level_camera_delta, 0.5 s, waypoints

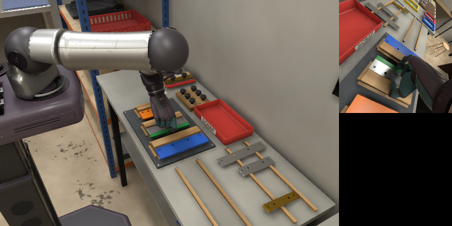R -9 675 802, -1 98 19, 45 17 -87, 25, tips 15 18 107, 16 74 108, 7 44 66, -10 42 58, -22 41 53. Base. Camera 1552, 0 61 79, 100 0 0

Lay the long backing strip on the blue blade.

R500496500500500500501t501500499i500501499m500499508r500498507l501498504
